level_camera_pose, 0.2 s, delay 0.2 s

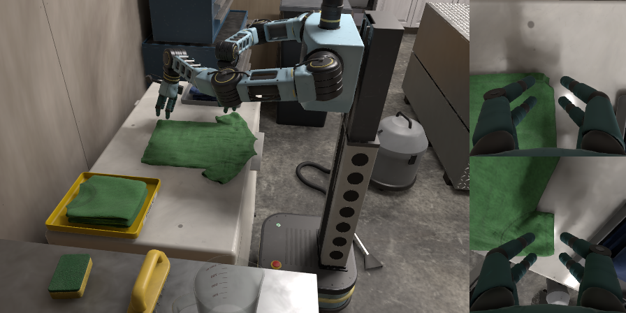R -24 708 1319, 1 100 0, -43 0 90, 36, tips 19 -26 131, 19 26 131, -19 26 131, -19 -26 131. L -260 709 1275, -26 96 3, 13 0 99, 36, tips 19 26 131, 19 -26 131, -19 -26 131, -19 26 131. Base. Camera 764, 1 59 81, 100 -1 0
R494677580501600500457500590036t500500500i500500500m500500500r500500500 L435677569474596503513500599036t500500500i500500500m500500500r500500500 B500500500

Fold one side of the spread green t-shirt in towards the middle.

R494680580500600500457500590036t500501500 L435680569r500501500
